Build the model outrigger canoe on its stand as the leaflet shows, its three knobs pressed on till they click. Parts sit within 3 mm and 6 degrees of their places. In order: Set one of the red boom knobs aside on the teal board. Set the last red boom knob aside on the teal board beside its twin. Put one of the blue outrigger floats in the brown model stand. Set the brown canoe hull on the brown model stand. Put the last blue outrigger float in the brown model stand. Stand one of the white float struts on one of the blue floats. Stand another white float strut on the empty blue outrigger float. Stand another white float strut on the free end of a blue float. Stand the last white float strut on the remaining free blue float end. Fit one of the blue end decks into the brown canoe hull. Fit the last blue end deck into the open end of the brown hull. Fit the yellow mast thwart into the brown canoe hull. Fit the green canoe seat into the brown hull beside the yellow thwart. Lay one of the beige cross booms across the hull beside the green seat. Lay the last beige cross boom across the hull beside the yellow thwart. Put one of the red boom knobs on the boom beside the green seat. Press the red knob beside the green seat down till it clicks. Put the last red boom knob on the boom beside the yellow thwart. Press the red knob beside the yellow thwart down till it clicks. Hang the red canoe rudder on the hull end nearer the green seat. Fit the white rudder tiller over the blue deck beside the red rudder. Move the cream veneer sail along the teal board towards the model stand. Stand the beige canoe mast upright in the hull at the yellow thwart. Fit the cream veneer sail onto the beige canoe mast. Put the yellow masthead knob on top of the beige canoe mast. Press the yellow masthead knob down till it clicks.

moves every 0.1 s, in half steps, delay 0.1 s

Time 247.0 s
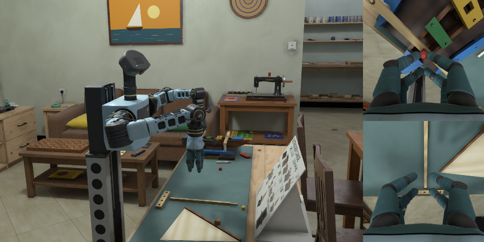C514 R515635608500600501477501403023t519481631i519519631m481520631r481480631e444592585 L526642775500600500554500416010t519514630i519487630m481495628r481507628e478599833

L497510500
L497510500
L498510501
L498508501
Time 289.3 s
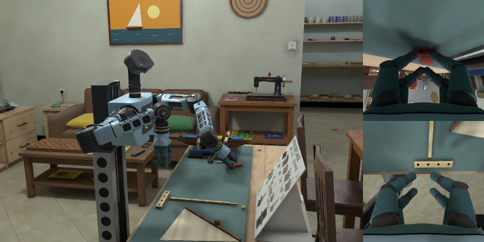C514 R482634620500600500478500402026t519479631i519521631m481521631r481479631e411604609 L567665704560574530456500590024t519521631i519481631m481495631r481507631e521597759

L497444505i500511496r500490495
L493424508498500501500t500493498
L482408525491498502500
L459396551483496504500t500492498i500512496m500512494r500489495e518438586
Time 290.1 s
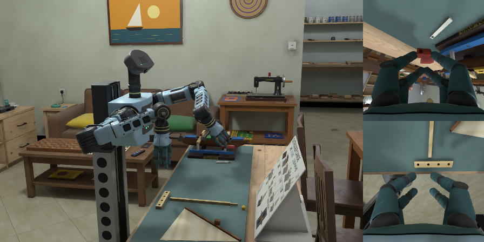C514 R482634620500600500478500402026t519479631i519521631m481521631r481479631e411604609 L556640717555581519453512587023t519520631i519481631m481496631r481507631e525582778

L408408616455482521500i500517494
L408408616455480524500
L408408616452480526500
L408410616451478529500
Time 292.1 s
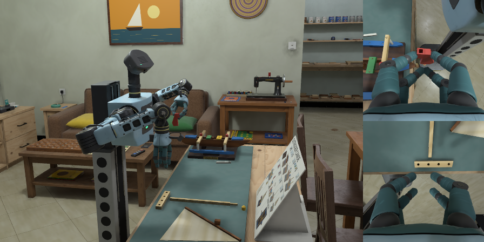C514 R482634621500600500478500402026t519479631i519521631m481521631r481479631e411604609 L497624791477570432403491524023t519520631i519481631m481496631r481507631e444612855

L497586503497496513500
L498560501
L498536501
hold
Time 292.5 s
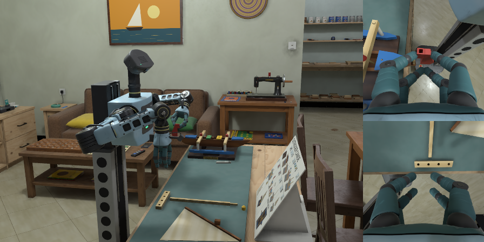C514 R482634621500600500478500402026t519479631i519521631m481521631r481479631e411604609 L497638791473566430404485522023t519520631i519481631m481496631r481507631e440613854

hold
hold
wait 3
L500500497
hold
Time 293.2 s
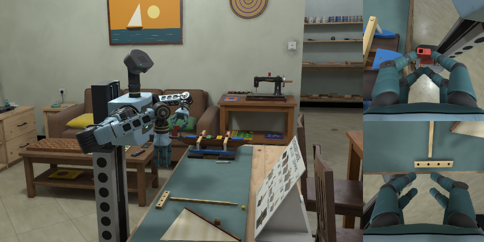C514 R482634621500600500478500402026t519479631i519521631m481521631r481479631e411604609 L497639791474566430404485522023t519520631i519481631m481496631r481507631e440613853

L500500497
hold
hold
L506508498
L513518497501500502500
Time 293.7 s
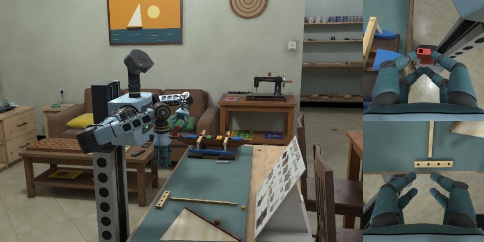C514 R482634621500600500478500402026t519479631i519521631m481521631r481479631e411604609 L497639790474566430404485522023t519520631i519481631m481496631r481507631e440612854

L515520496
R500500500 L512516498
L507510499
L503504500
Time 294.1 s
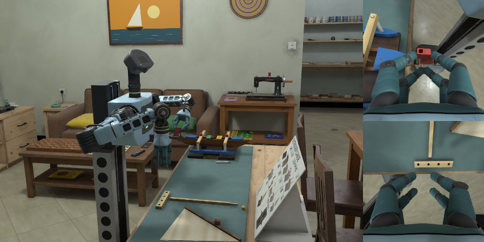C514 R482634621500600500478500402026t519479631i519521631m481521631r481479631e411604609 L499642790473567430404484522023t519520631i519481631m481496631r481507631e443612854

hold
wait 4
L498500501502502499500
L498502501
L498506501
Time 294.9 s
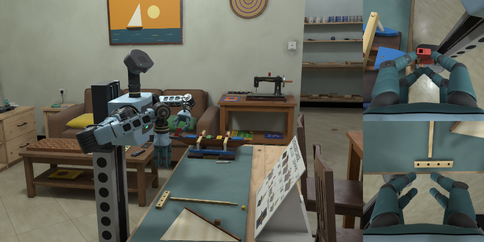C514 R482634621500600500478500402026t519479631i519521631m481521631r481479631e411604609 L500643790473567431404484522023t519520631i519481631m481496631r481507631e443611855

L498510501
L498512501
L498514501
L498514501
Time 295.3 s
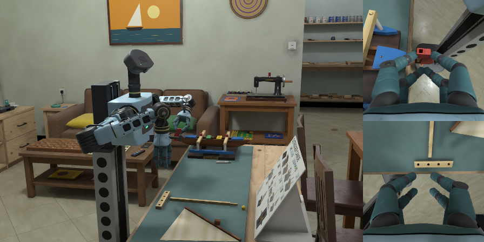C514 R482634621500600500478500402026t519479631i519521631m481521631r481479631e411604609 L500644790473567431404484522023t519520631i519481631m481496631r481507631e443611855

L498514501
L498514501
L500514500
L500514500
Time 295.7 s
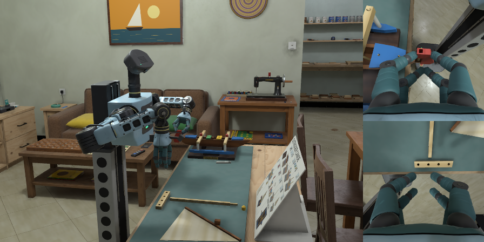C514 R482634621500600500478500402026t519479631i519521631m481521631r481479631e411604609 L499647790473567431404484522023t519520631i519481631m481496631r481507631e443611855

L500514500
L498514501
L498514501
L497510500
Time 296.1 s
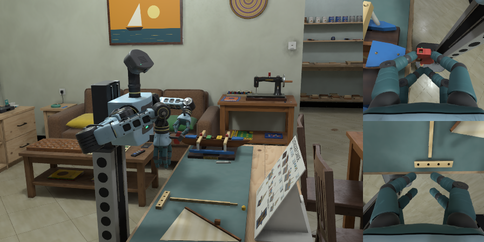C514 R482634621500600500478500402026t519479631i519521631m481521631r481479631e411604609 L500649790473567431404484522023t519520631i519481631m481496631r481507631e443611855

hold
hold
hold
Lt500492497i500512496m500512494r500488494
Lt500497499i500504499m500504498r500496498
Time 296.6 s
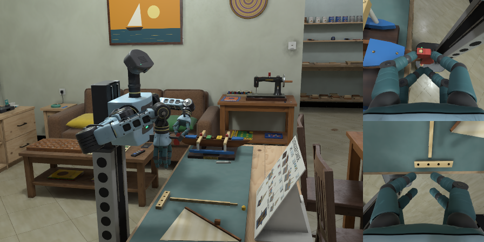C514 R482634621500600500478500402026t519479631i519521631m481521631r481479631e411604609 L499650790473567431404484522023t519520631i519481631m481496631r481507631e443611855

Lt500501500i500499500m500499500r500501500
Lt500503500i500497500m500497500r500503500
Lt500505500i500495500m500495500r500505500
Lt500511500i500490500m500480500r500517500
Lt500506500i500493500
Lt500501500i500498500m500484500r500513500
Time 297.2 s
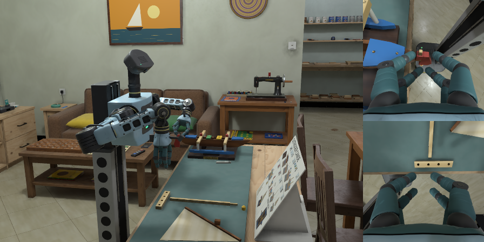C514 R482634621500600500478500402026t519479631i519521631m481521631r481479631e411604609 L499650790473567431404484522035t519526631i519476631m481489631r481513631e443611855

hold
Lt500497500
L500498503
L503484513
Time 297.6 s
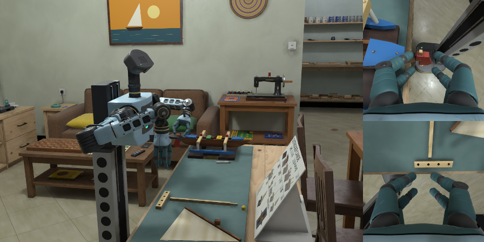C514 R482634621500600500478500402026t519479631i519521631m481521631r481479631e411604609 L499650790473567431404484522039t519528631i519473631m481474631r481526631e443611855

L507464525e502508499
L512438534e507510499
L513420538
L510414528
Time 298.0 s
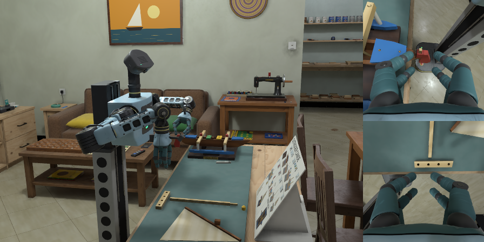C514 R482634621500600500478500402026t519479631i519521631m481521631r481479631e411604609 L501645793473567431404484522037t519527631i519473631m481474631r481526631e443611855

L505422519
L501442507
L500460503
L500478500
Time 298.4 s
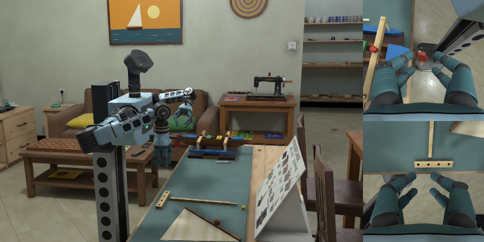C514 R482634621500600500478500402026t519479631i519521631m481521631r481479631e411604609 L502633797473568431404484522037t519527631i519473631m481474631r481526631e445611855

hold
hold
hold
hold
B500497500
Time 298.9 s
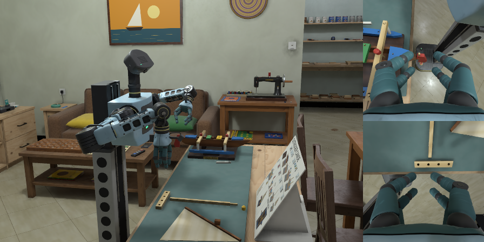C514 R482634621500600500478500402026t519479631i519521631m481521631r481479631e411604609 L502630797473567431404484522037t519527631i519473631m481474631r481526631e446611855

B500490500
B500478500
B500467501
B500456501
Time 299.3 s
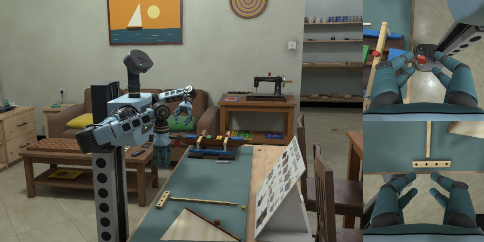C514 R481633618500600500478500402026t519479631i519521631m481521631r481479631e410604605 L502630794473567431404484522037t519527631i519473631m481474631r481526631e445611851

B500448501
B500442500
B500438500
B500435501
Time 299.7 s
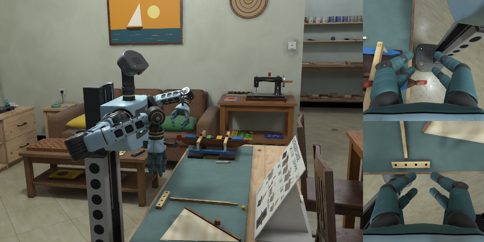C514 R477634596500600500479500402026t519479631i519521631m481521631r481479631e406604584 L497630772473567431404484522037t519527631i519473631m481474631r481526631e440611830

B500435501
B500437501
B500442501
B500448501
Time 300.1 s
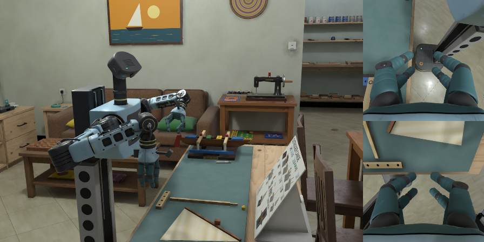C514 R471634568500600500479500402026t519479631i519521631m481521631r481479631e400604557 L490630745473567431404484522037t519527631i519473631m481474631r481526631e434611803

L499500506 B500456500
B500466500
B500477500
B500488500
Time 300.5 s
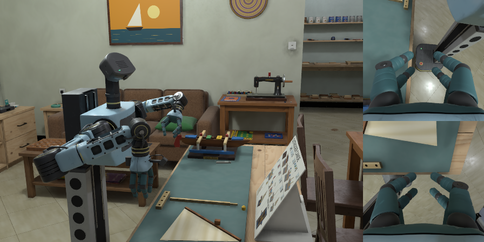C514 R467634549500600501479501402026t519479631i519521631m481521631r481479631e396604538 L486630725473568431404484522037t519527631i519473631m481474631r481526631e430611784

hold
hold
hold
hold
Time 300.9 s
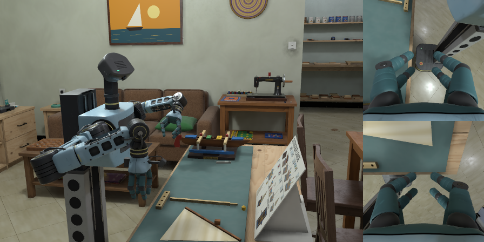C514 R467634547500600500479500402026t519479631i519521631m481521631r481479631e396604535 L486630723473567431404484522037t519527631i519473631m481474631r481526631e429611781

hold
L522494498507494505500t500496500i500505500m500505500r500495500
L547494501513486510500
L581508501528472519500t500496500i500505500m500505500r500495500
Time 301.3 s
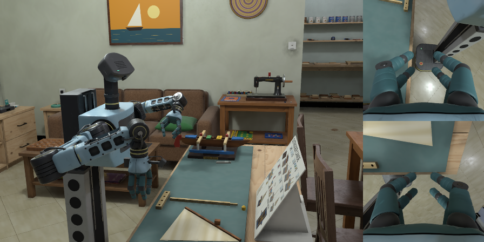C514 R467634547500600500479500402026t519479631i519521631m481521631r481479631e396604535 L486630723473568431404483521036t519526631i519474631m481474631r481526631e430611781

L604526501540458527500t500496500i500505500m500504500r500496500
L612538499550446529500t500499500i500503499m500503499r500497499
L611540497552438530500t500495499i500509498m500509498r500492498
L603538497553434527500t500499500i500503499m500503499r500497499
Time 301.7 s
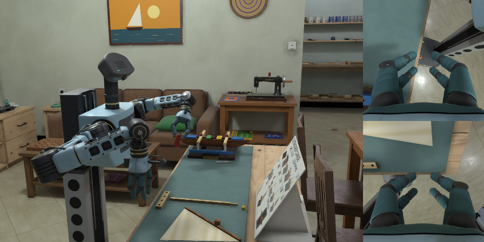C514 R467634547500600500479500402026t519479631i519521631m481521631r481479631e395604535 L501633723476577440405469498025t519521631i519480631m481480631r481520631e444604783

L597536499553430524500t500495499i500508498m500508498r500492498
L594534498551428518500t499500500i500500501m500501500r500500501
L592534500549426517500t500500501i500497501m500497501r500503501
L592534500548426512500
